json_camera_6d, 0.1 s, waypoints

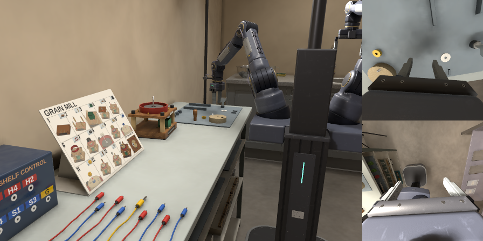R 879 -355 1574, 0 96 26, 94 9 -34, 110. L 226 -121 1902, -1 97 26, 61 -20 77, 52. Base. Camera 474, 0 -96 -27
{"right": {"position": [0.879, -0.355, 1.574], "rotation": [0.348, -0.247, 0.904, 0.937, 0.093, -0.335], "gripper": 0.110}, "left": {"position": [0.226, -0.121, 1.902], "rotation": [-0.794, -0.162, 0.586, 0.608, -0.203, 0.768], "gripper": 0.052}, "base": [0.000, 0.000, 0.000]}

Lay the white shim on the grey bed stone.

{"right": {"position": [0.878, -0.355, 1.573], "rotation": [0.348, -0.248, 0.904, 0.937, 0.094, -0.335], "gripper": 0.110}, "left": {"position": [0.271, -0.110, 1.952], "rotation": [-0.808, -0.158, 0.567, 0.589, -0.213, 0.780], "gripper": 0.052}, "base": [0.000, 0.000, 0.000]}
